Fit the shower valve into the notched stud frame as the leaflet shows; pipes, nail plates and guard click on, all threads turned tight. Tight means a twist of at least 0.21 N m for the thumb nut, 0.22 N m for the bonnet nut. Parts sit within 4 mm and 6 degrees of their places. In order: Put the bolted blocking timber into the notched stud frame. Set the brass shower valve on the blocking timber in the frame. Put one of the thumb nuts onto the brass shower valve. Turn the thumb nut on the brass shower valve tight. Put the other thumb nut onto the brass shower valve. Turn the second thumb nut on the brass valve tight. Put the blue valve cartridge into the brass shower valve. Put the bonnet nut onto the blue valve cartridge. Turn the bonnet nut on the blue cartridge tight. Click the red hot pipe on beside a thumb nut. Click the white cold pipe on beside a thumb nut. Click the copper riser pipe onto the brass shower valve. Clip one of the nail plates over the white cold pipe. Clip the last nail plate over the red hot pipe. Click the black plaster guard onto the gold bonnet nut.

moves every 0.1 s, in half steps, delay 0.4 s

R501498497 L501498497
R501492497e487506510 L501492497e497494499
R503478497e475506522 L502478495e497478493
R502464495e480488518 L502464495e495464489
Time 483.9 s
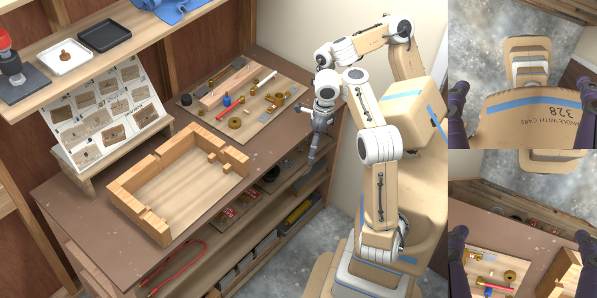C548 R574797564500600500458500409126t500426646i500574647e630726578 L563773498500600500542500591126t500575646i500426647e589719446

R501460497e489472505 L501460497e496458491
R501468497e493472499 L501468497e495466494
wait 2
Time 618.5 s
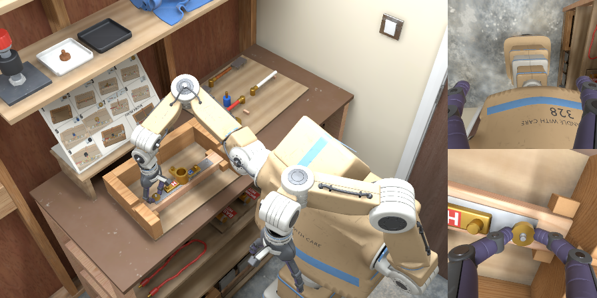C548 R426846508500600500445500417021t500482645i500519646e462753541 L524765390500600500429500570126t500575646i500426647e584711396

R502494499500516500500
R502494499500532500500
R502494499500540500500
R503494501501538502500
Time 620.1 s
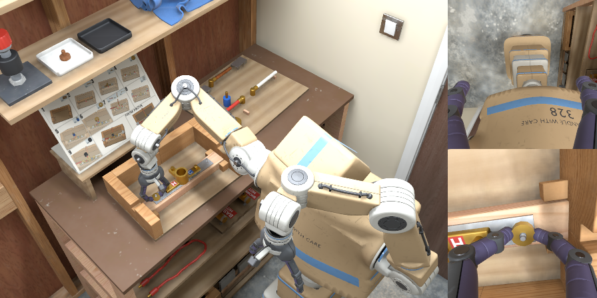C548 R426846508500600500412500452021t500482645i500519646e462755542 L524765390500600500429500570126t500575646i500426647e584711396

hold
R501494502500516500500
R501494502500534500500e498498496
R503494501500540500500e498488492
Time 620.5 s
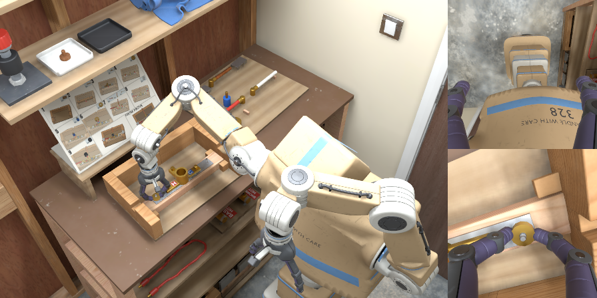C548 R426846508500600500407500462021t500482645i500519646e462755543 L524765390500600500429500570126t500575646i500426647e584711396

R503494501500538500500
R501494502500526500500e498492496
hold
hold
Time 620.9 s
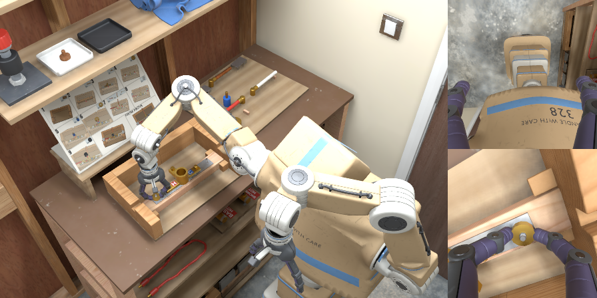C548 R426846508500600500402500480021t500482645i500519646e462755542 L524765390500600500429500570126t500575646i500426647e584711396

hold
Rt500524488i500464481
Rt500509497i500487496
Rt500499500i500501500
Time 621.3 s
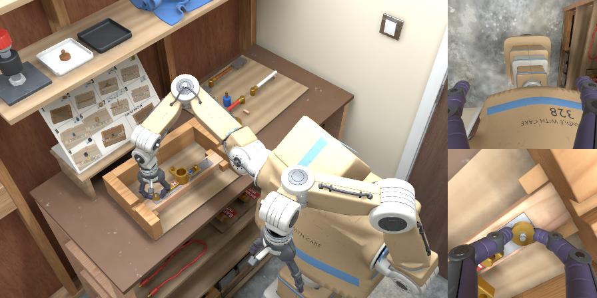C548 R426846508500600500400500491021t500482645i500519646e462754542 L524765390500600500429500570126t500575646i500426647e584710396

R503496501t500497500i500503500
Rt500496500i500505500
Rt500494500i500508500
Rt500494500i500506500
Rt500496500
R504494498500498500500
R504488498500484500500
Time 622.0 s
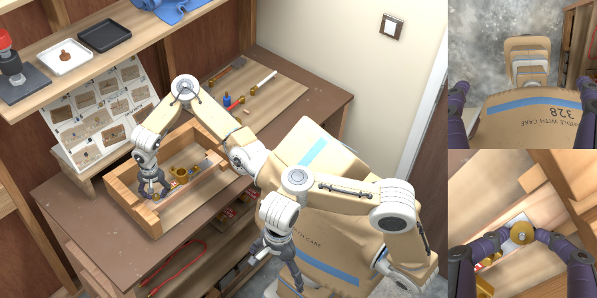C548 R426846508500600500400500491032t500476646i500524646e462753542 L524765390500600500429500570126t500575646i500426647e584710396

R503482501500466500500
R503486501500442500500
R504494500500422500500
R504496500500414500500
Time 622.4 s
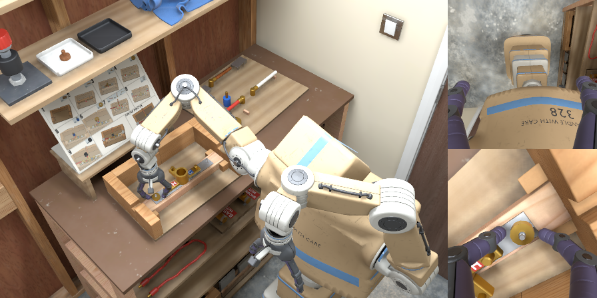C548 R426845508500600500401500487039t500472646i500528646e462753541 L524765390500600500429500570126t500575646i500426647e584710396

R503496501500410500500
R502496499498410501500
R503498501498410501500
R504498500500408500500e499484487
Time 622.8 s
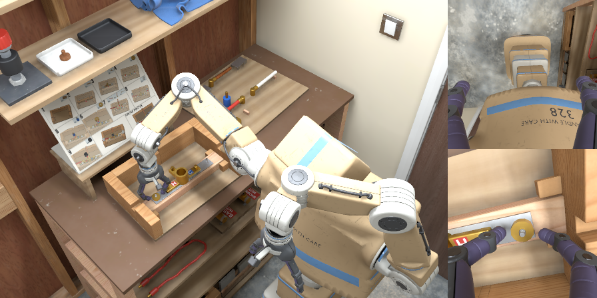C548 R426844508500600500420500439039t500472646i500528646e463750541 L524765390500600500429500570126t500575646i500426647e584710396

R504498500501414502500
R504504500501434502500
R503512501500456500500
R502510499500478500500
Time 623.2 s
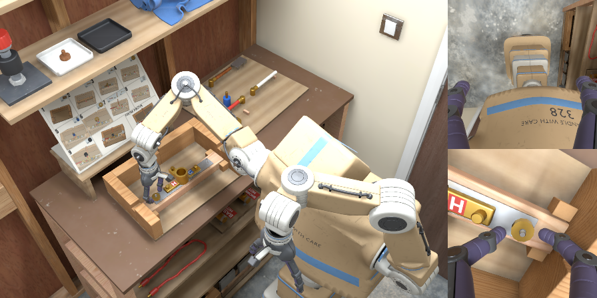C548 R426844508500600500475500403039t500472646i500528646e463748539 L524765390500600500429500570126t500575646i500426647e584710396

R502502499500494500500
hold
R504496500
Rt500505500i500495500
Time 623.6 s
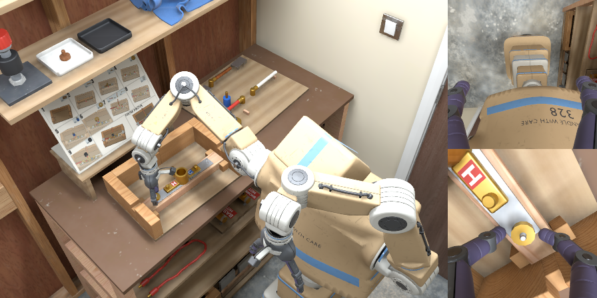C548 R426846508500600500510500401039t500472646i500528646e462747538 L524765390500600500429500570126t500575646i500426647e584710396

hold
hold
Rt500504500i500501500
Rt500504500i500501500
Rt500504500
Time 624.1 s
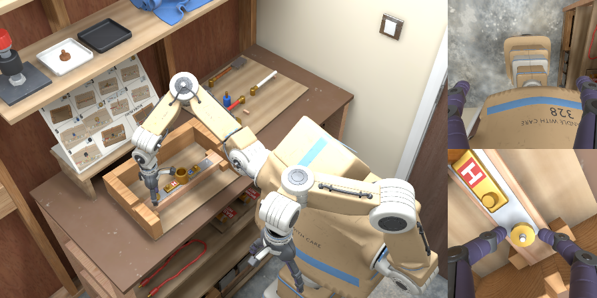C548 R426846508500600500510500401034t500475646i500525647e462747538 L524765390500600500429500570126t500575646i500426647e584710396

Rt500504500
Rt500506498i500490497
Rt500518492i500471489
Rt500529485i500457477
Rt500531483i500458476
Rt500532482i500458475
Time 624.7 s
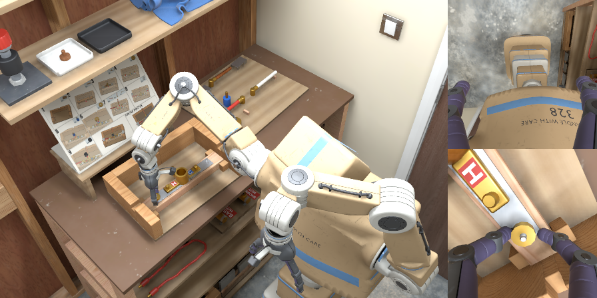C548 R426846508500600500510500401028t500480646i500525646e462747538 L524765390500600500429500570126t500575646i500426647e584710396

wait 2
R504494498500518500500
R504494498500536500500
R502496499500548500500
R502496499500554500500
R502494499501560502500
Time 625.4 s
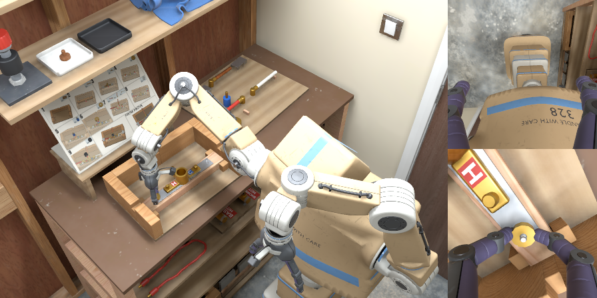C548 R426846508500600500509500400021t500482645i500520645e462748538 L524765390500600500429500570126t500575646i500426647e584710396

R502494499501560502500
R502496499500560500500
R502496499498554501500
R502494499498536501500
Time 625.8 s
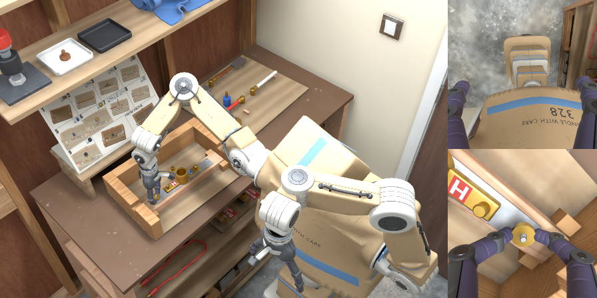C548 R426846508500600500473500404021t500482645i500520645e462749539 L524765390500600500429500570126t500575646i500426647e584710396

hold
hold
hold
R502494499501514502500
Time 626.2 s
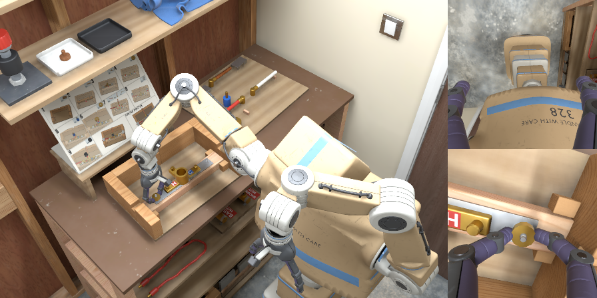C548 R426846508500600500438500421021t500482645i500520645e462751540 L524765390500600500429500570126t500575646i500426647e584710396

R502496499501526502500
R502496499500522500500
R502494499500510500500
hold
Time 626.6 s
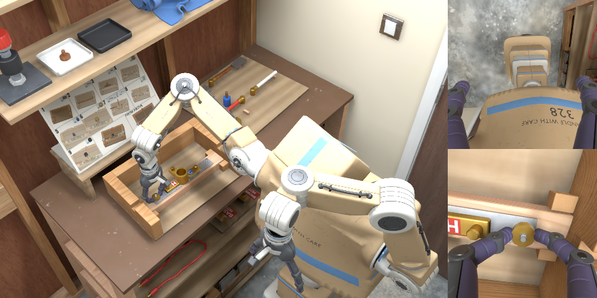C548 R426846508500600499436500424021t500482645i500520645e462751540 L524765390500600500429500570126t500575646i500426647e584710396

hold
R502494499500514500500
R502494499500528500500
R502496499500534500500
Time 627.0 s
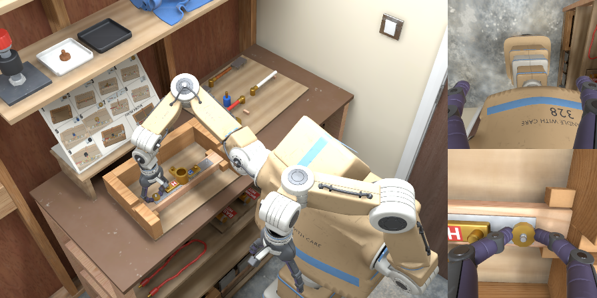C548 R426846508500600500427500431021t500482645i500520645e462752541 L524765390500600500429500570126t500575646i500426647e584710396

R502496499501534502500
R502494499501522502500
R502494499500510500500
hold
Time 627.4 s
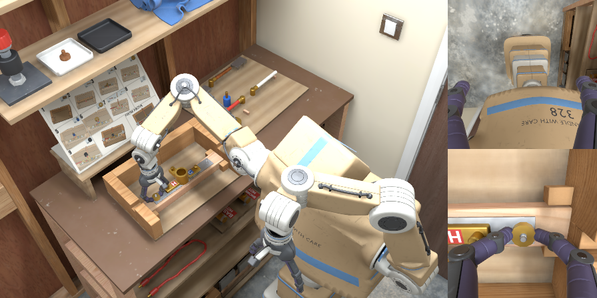C548 R426846508500600500420500440021t500482645i500520645e462752541 L524765390500600500429500570126t500575646i500426647e584710396

hold
Rt500517493i500476490
Rt500501500i500499500
Rt500498500i500502500
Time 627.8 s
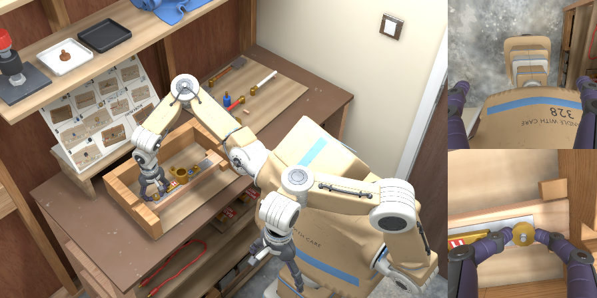C548 R426846508500600500414500450021t500482645i500520645e462753541 L524765390500600500429500570126t500575646i500426647e584710396

R503496501t500497500i500504500
Rt500494499i500506500
Rt500492500i500507501
Rt500494500i500504501
hold
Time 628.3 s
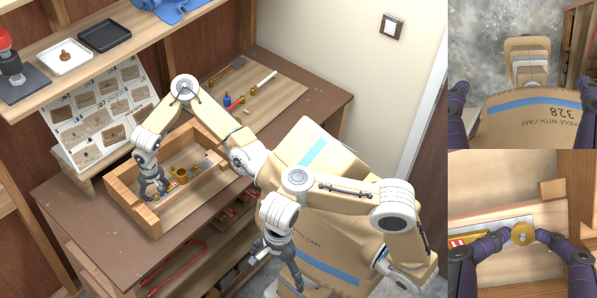C548 R426846508500600500413500450028t500478646i500522645e462753541 L524765390500600500429500570126t500575646i500426647e584710396

hold
hold
R504474500t500498500i500502500
R504452500
